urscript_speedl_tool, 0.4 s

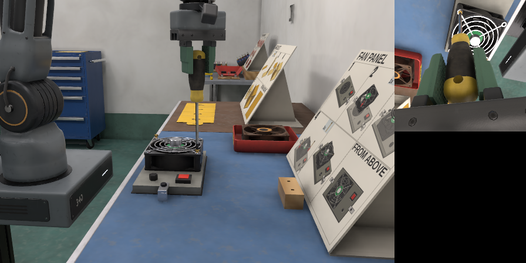R 1 55 722, 0 100 1, -93 0 -37, 31. Base. Camera 288, 0 25 97, 100 -1 0

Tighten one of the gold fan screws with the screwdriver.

speedl(in_tool([0.000, 0.001, 0.000, 0.01, 0.00, 1.01]), a=5)
rq_move(196)
set_base([0.000, 0.000, 0.000])
